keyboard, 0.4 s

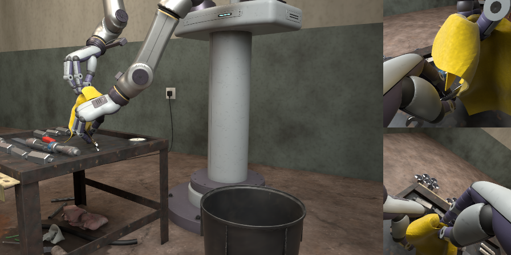R -333 30 931, 1 98 -17, -53 -14 -83, 0, tips 17 44 137, 23 61 140, 6 59 140, -12 49 132. L -315 163 904, -31 84 44, 81 0 59, 0, tips 17 -46 135, 23 -58 137, 5 -57 136, -12 -54 133. Camera 211, 0 15 99, 100 0 0

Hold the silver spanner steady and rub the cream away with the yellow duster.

-
